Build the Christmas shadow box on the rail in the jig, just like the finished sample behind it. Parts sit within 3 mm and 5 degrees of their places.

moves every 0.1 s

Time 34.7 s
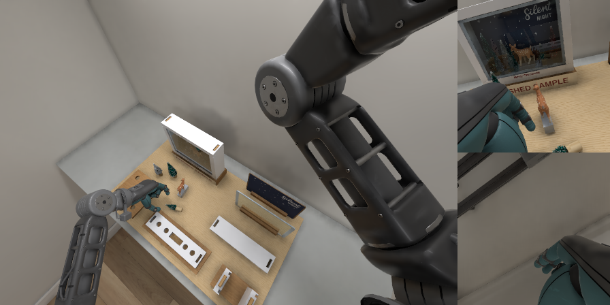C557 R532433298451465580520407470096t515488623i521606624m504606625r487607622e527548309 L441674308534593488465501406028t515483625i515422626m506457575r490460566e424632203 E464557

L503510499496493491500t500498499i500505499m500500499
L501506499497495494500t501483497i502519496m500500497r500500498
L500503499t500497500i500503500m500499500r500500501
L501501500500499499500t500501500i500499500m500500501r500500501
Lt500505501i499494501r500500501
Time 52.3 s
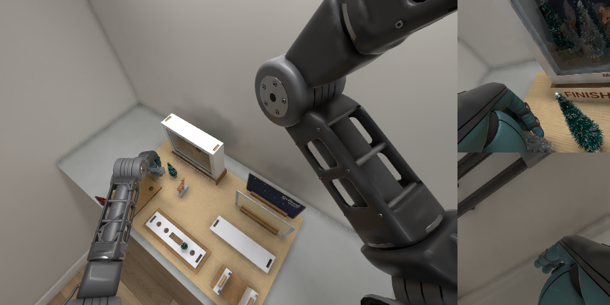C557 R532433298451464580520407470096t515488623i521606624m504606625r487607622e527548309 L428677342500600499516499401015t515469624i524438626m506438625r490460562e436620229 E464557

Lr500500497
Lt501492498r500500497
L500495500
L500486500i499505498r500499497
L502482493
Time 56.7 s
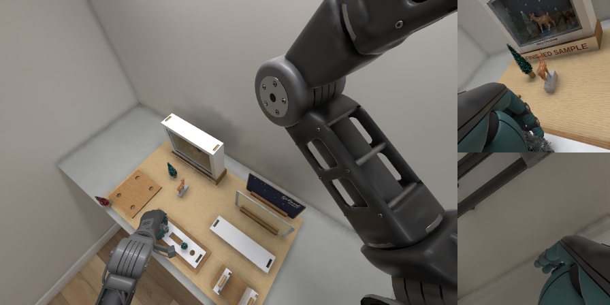C557 R532433298451464580520407470096t515488623i521606624m504606625r487607622e527548309 L445675285499600499516499401015t514468624i523439625m506439625r490457555e425640174 E464557

Lt500498500i500501500m500501500
Lt500501500i500499500m500499500
Lt500503500i500496500m500496500
Lt500505500i500493500m500494500r500500501
Lt501508500i500491500m500492500r500502505
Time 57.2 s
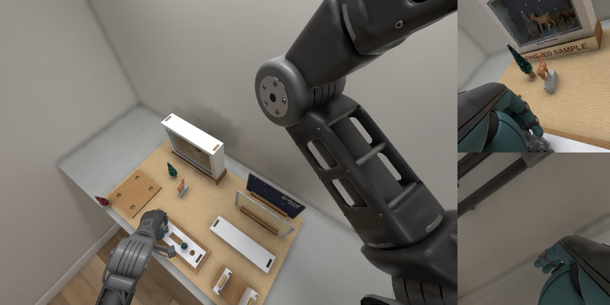C557 R532433298451464580520407470096t515488623i521606624m504606625r487607622e527548309 L445675285499600499516499401021t514472624i523435625m506435625r490457555e425640174 E464557

Lt501505500i500494500r500503506
Lr500503507
Lr500501506
Lm501500500
L500497499
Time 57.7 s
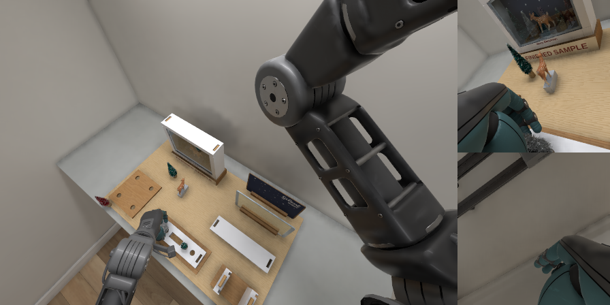C557 R532433298451464580520407470096t515488623i521606624m504606625r487607622e527548309 L445675285499600499516499401032t515477624i523429625m506429625r490460565e425640174 E464557

L501485499
L500470500t500503500i500497500m500497500r500500501
L499456501
L495450503t500503500
L484456512
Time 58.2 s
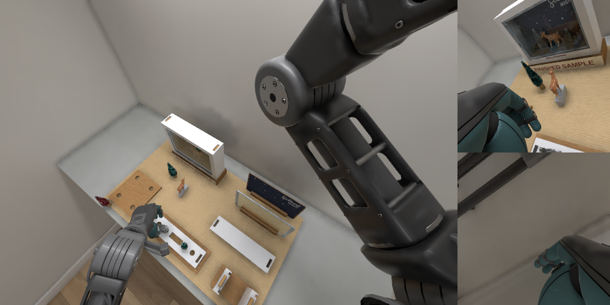C557 R532433298451464580520407470096t515488623i521606624m504606625r487607622e527548309 L444658285499600499516499401038t515479624i523426625m506427625r490460566e422638179 E464557

L473467523
L473478536
L481485545
L496490551
L506493553501500500500
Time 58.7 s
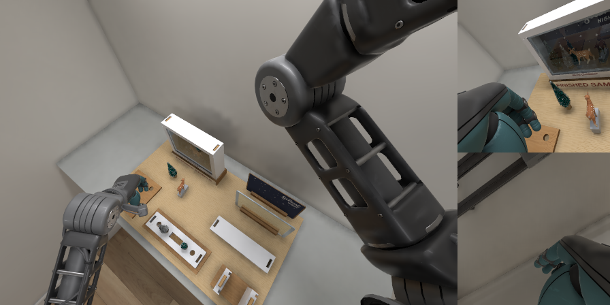C557 R532433298451464580520407470096t515488623i521606624m504606625r487607622e527548309 L435646305500600499516499401038t515480624i523426625m506426625r490460566e420631199 E464557

L513494554e512482547
L514495554501501500500e506474546
L514496554e510473544
L513500550e518477541
L512513540
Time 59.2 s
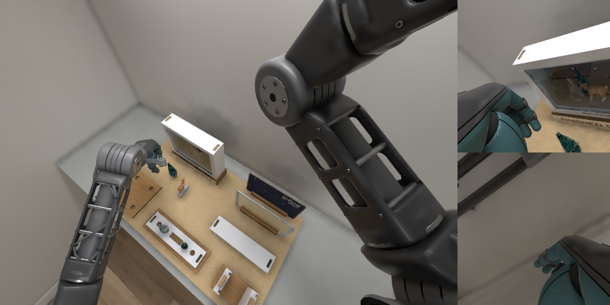C557 R532433298451464580520407470096t515488623i521606624m504606625r487607622e527548309 L442644333500600499515499401038t515480624i523426625m506426625r490460566e428619224 E464557

L508526527
L503529513
L501523504
L500513500
hold
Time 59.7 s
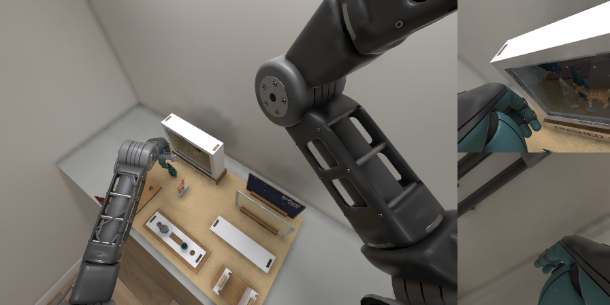C557 R532433298451464580520407470096t515488623i521606624m504606625r487607622e527548309 L444654340500600499515499401038t515480624i523426625m506426625r490460566e433619228 E464557

hold
hold
L500512499
L501525500t500499500
L502533499t500495500i500502500m500502500r500500499
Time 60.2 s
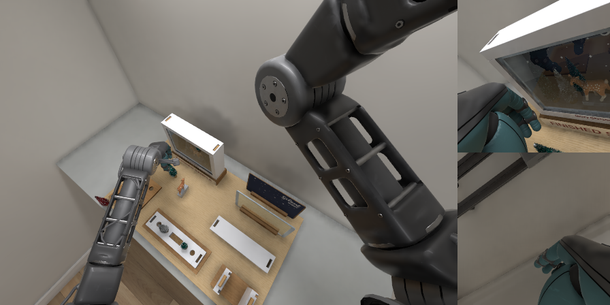C557 R532433298451465580520407470096t515488623i521606624m504606625r487607622e527548309 L444662340500600499515500401038t515480624i523426625m506426625r490460566e434620227 E464557

L502534500i500505500m500505500r500499500
L500529500t500496500r500499500
L500521500t500497500i500505500m500505500r500500501
L500512500t500497500i500501500m500501500r500501500
Lt500498500i500502500m500502500
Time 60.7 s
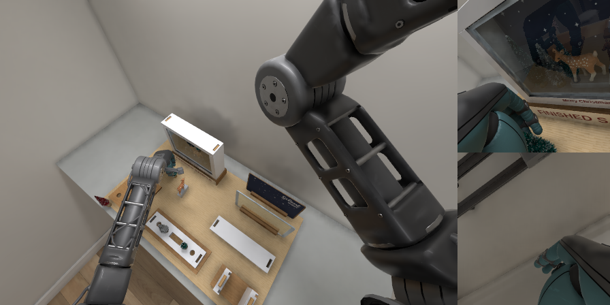C557 R532433298451465580520407470096t515488623i521606624m504606625r487607622e527548309 L444673340500600500515500401026t515473624i523432625m506432625r490460566e437623226 E464557

Lt500497499i500502499m500502499r500500499
Lt500497500i500505500m500505500
Lt500497500
Lm500504501r500500501
Lt500497500i500505500m500505500
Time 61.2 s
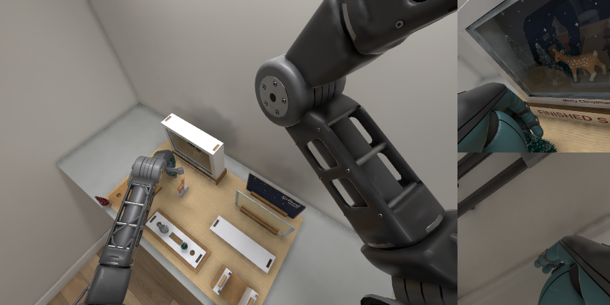C557 R532433298451464580520407470096t515488623i521606624m504606625r487607622e527548309 L444673340500600500515500401019t515471624i523437625m506437626r490460566e437623226 E464557

Lt500501500i500505500m500500499
Li500505500m500499499
Lt500498500i500501500m500502500
Lt500492498i500501499m500505499r500500499
Lt501489498i499502499m500506499r500500497
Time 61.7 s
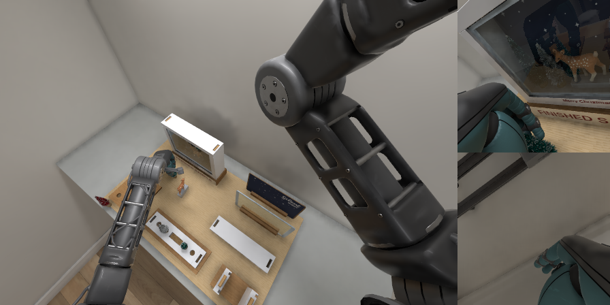C557 R532433298451464580520407470096t515488623i521606624m504606625r487607622e527548309 L444673340500600500515500401016t515471624i524440625m507438625r490460566e437623226 E464557

Lt501492498m500504499
Lt501492498i499504499m499505498r500500497
Lr500500497
Lr500500497
Lr500500497
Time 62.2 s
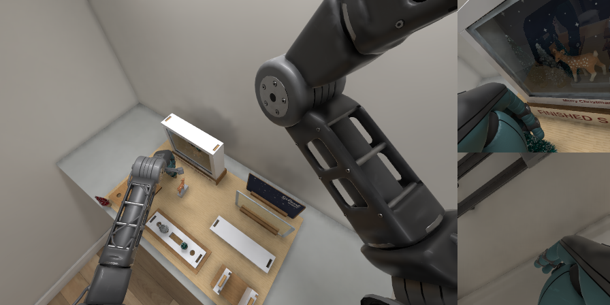C557 R532433298451464580520407470096t515488623i521606624m504606625r487607622e527548309 L444673340500600500515500401015t515470624i523440626m506439625r490460561e437623226 E464557

hold
L500499500r500499497
L500491500t500492498
L500483498r500499498
L498482488t500491498r500499498
L497486474
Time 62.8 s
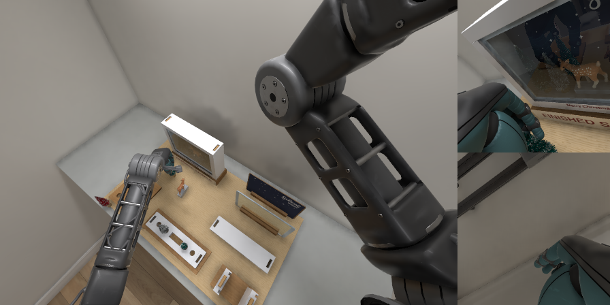C557 R532433298451464580520407470096t515488623i521606624m504606625r487607622e527548309 L444668338500600500515500401015t515470624i523440626m506439625r490458557e435624224 E464557

L495491460r500499499e478515466
L494493452t501490497i499505498m500506498r500499499
L494494448t501489497
L494495447t501488497i499506498m500507498
L494495447
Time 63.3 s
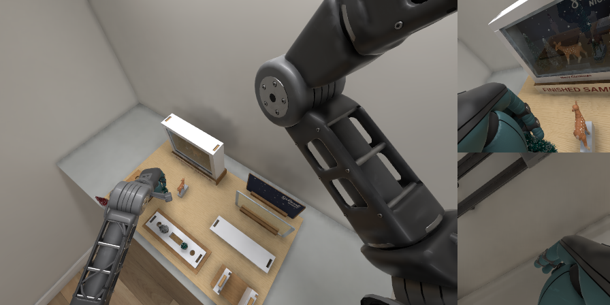C557 R532433298451465580520407470096t515488623i521606624m504606625r487607622e527549309 L441663314500600500515500401015t515469624i523440625m506439625r490457556e423632203 E464557

L494494448
L494494453
L495497459
L497504473
L498510487
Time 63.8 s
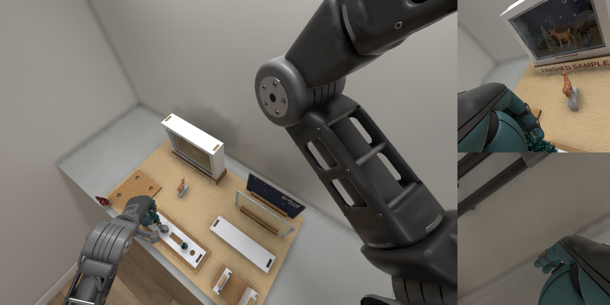C557 R532433298451465580520406471096t515488623i521606624m504606625r487607622e527549309 L438662291500600500515500401015t515470624i523440625m506439626r490457556e417634182 E464557

L499508497
L500504499
hold
hold
L499503501
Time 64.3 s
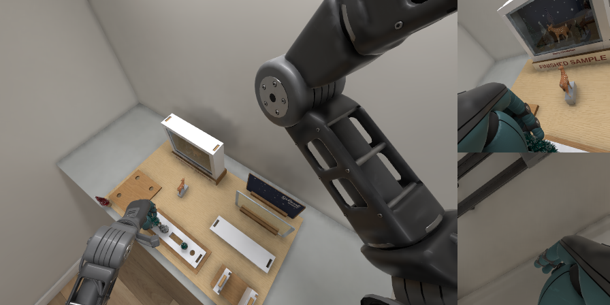C557 R532433298451464580520407470096t515488623i521606624m504606625r487607622e527549309 L438664290500600500515500401015t515470624i523440625m506439626r490457556e417634180 E464557

L499506501
L499507501
L499506501
hold
hold
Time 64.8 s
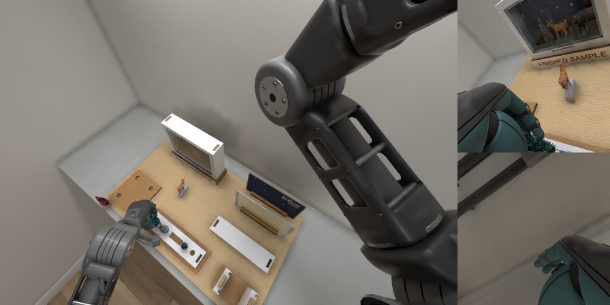C557 R532433298451464580520407470096t515488623i521606624m504606625r487607622e527549309 L437667290500600500515500401015t515470624i523440625m506439626r490457556e417635180 E464557

hold
L500501500
hold
L500503501
L500504501
L500505500
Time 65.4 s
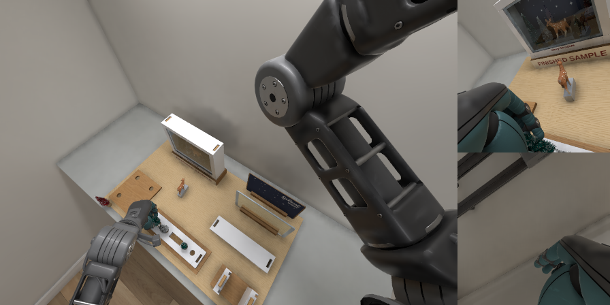C557 R532433298451464580520407470096t515488623i521606624m504606625r487607622e527549309 L437668290500600500515500401015t515470624i523440625m506439626r490457556e418635180 E464557

L500506500
L499506500
L500505500
L500505500
L500504500
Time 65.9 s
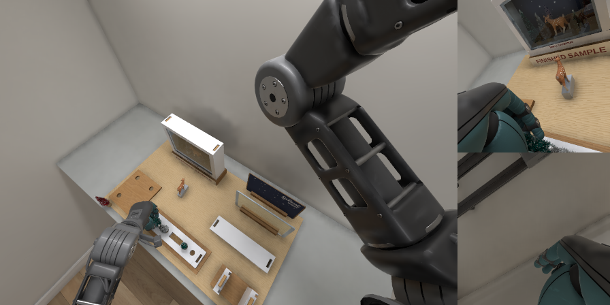C557 R532433298451464580520407470096t515488623i521606624m504606625r487607622e527549309 L437671290500600500515500401015t515470624i523440625m506439626r490457556e418636179 E464557

L500500500
L500500499500500500500
Lt500489497i499505499m500507497
hold
hold
hold
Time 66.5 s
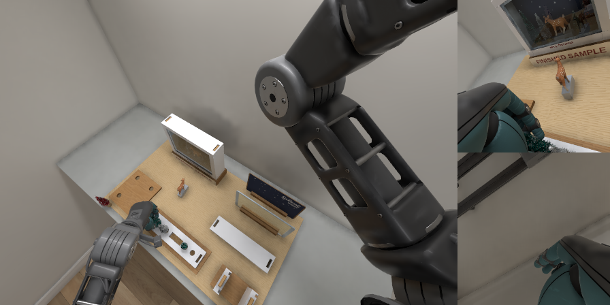C557 R532433298451464580520407470096t515488623i521606624m504606625r487607622e527549309 L437671290500600500515500401015t515470624i523441626m506439626r490457556e418636179 E464557

hold
Lt500495499i500502500m500503499
Lt500501500i500499500m500499500
Lt500502500i500498500m500498500
Lt500504500i500495500m500496500
Lt500508500i500488500m500490500r500501503
Li500490500r500502506
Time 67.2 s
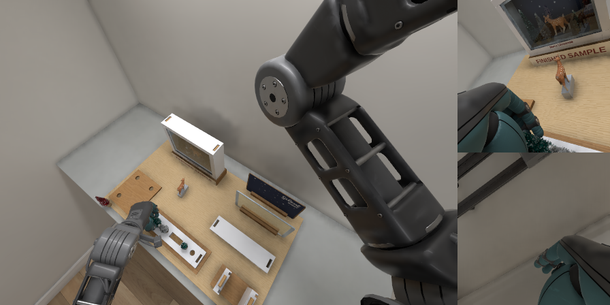C557 R532433298451464580520407470096t515488623i521606624m504606625r487607622e527549309 L437671290500600500515500401025t515474625i524435626m506434626r490457556e418636179 E464557

Lt500503500i500494500m500495500r500502508
hold
Lr500501504
Lr500500503
L500491500r500500502
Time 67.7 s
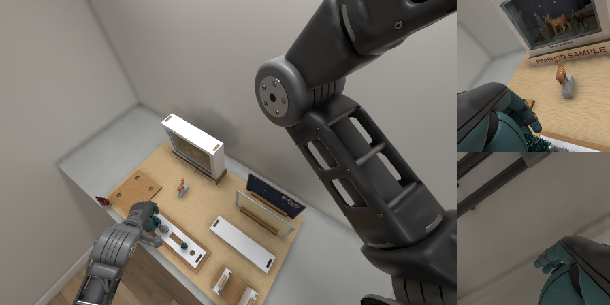C557 R532433298451464580520407470096t515488623i521606624m504606625r487607622e527549309 L437671290500600500515500401033t515478625i523429626m506429626r490460565e418636179 E464557

L500478500
L499463500t500502500i500498500m500498500
L500453499
L500447500
L501446500
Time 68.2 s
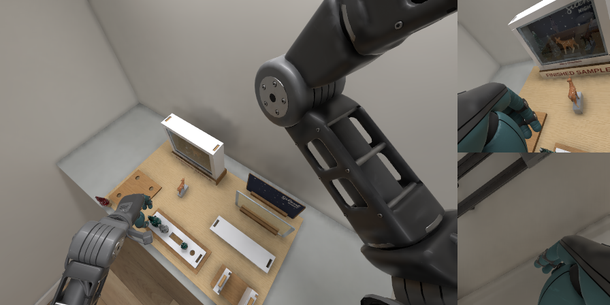C557 R532433298451464580520407470096t515488623i521606624m504606625r487607622e527549309 L437651290500600500515500401037t515479625i524427626m506427626r490460566e415632184 E464557

L502452504501504501500
L505463509502510502500
L508482513503514502500
L509502515504517503500
L510517516504518503500
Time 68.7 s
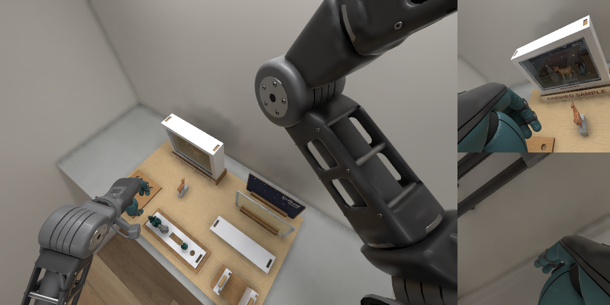C557 R532433298451464580520407470096t515488623i521606624m504606625r487607622e527549309 L440636295497600505496505400037t515479625i524427626m506427626r490460566e412627192 E464557

L510523517504518503500
L509525517505518503500
L509526516505518503500
L509525516505518503500
L509523516505518503500
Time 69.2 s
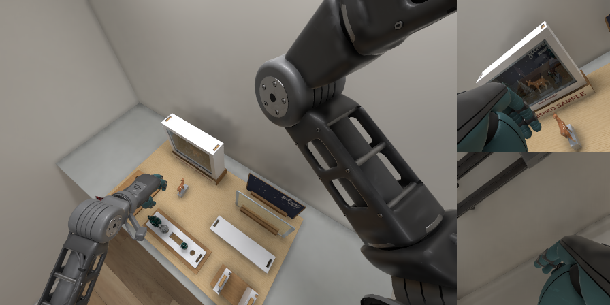C557 R532433298451465580520407470096t515488623i521606624m504606625r487607622e527549309 L445648304495599513466511407037t515479625i524427626m506427626r490460566e414628193 E464557

L507521514504518503500
L506519511504518503500
L505515509505518503500
L504511507505518503500
L503508505504518503500
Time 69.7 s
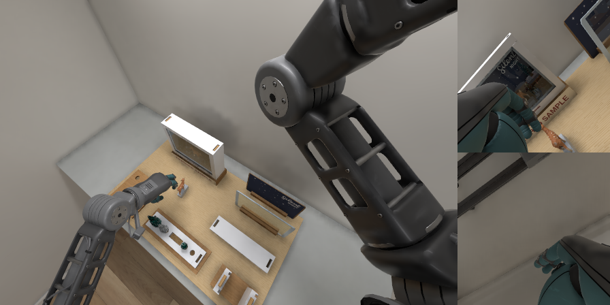C557 R532433298451464580520407470096t515488623i521606624m504606625r487607622e527549309 L448658311495597524436515424037t515479625i524427626m506427626r490460566e414627197 E464557

L502506503504518503500
L501504503505518503500
L500504502505518503500
L500504502504518503500
L500504502504518504500
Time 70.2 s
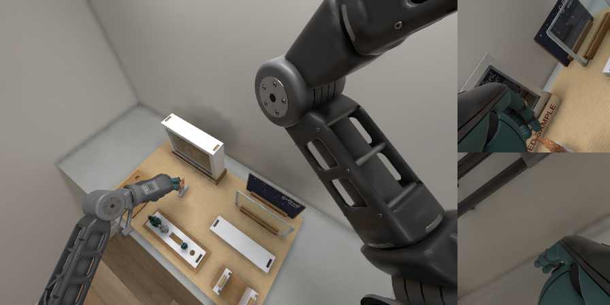C557 R532433298451464580520407470096t515488623i521606624m504606625r487607622e527549309 L449661313500594533413516454037t515479625i524427626m506427626r490460566e414625201 E464557

L501503502504518504500
L501504501504518503500
L500504502504518503500
L500504502504518503500
L501504502504518504500
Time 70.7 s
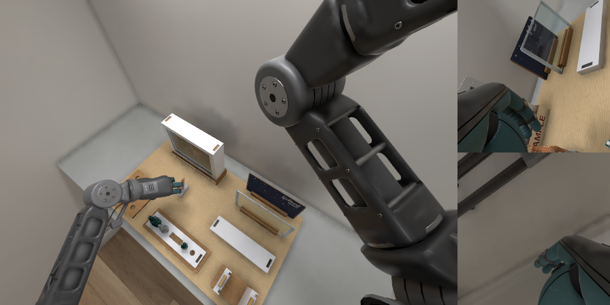C557 R532433298451464580520407470096t515488623i521606624m504606625r487607622e527549309 L450663314507592540402513487037t515479625i524427626m506427626r490460566e415623207 E464557

L500503502505518504500
L500503502505518503500
L500504503504518503500
L501504503504518503500
L501503503504518503500
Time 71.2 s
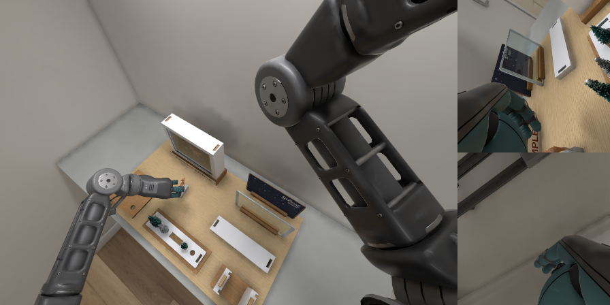C557 R532433298451464580520407470096t515488623i521606624m504606625r487607622e527549309 L450664315515589543402508518037t515479625i524427626m506427626r490460566e418620215 E464557

L500504502504517504500
L500503502504515503500
L500502501503512502500
L500501501502509502500
L500501501501506502500
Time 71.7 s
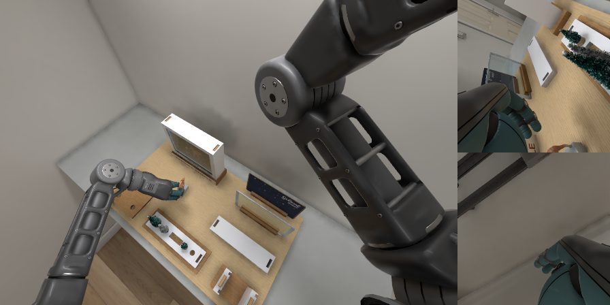C557 R532433298451464580520407470096t515488623i521606624m504606625r487607622e527549309 L451666316524587544411501546037t515479625i524427626m506427626r490460566e422616222 E464557

hold
hold
L500501500
L503507504
L505514507500499499500t500498499i500502499m500502499
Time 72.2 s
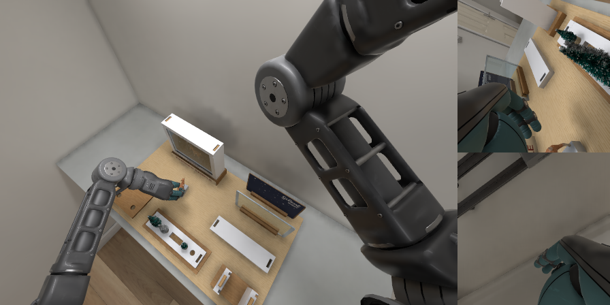C557 R532433298451464580520407470096t515488623i521606624m504606625r487607622e527549309 L451667317524587544412500548037t515479625i524427626m506427626r490460566e423615223 E464557

L507517509t501493499i500505499m500504499r500500499
L506519509t500495500i500506500m500506500r500501500
L505516509r500500501
L503512507t500498500i500503500m500503500r500500501
L501506503t500496499i500502499m500502499r500499500
